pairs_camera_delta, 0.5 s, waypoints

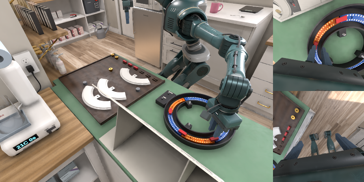R -62 -505 1093, 5 76 65, -4 -65 76, 110. L 289 148 577, 5 76 64, -23 -62 75, 20. Base. Camera 559, -5 -76 -65

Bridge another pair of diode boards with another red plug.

R: position x=+0 y=+0 z=+0 | L: position x=-92 y=-109 z=+113 rotation rx=+1.0 ry=+13.9 rz=+11.9 | base forward=+0 left=+0 turn_left=+0.0
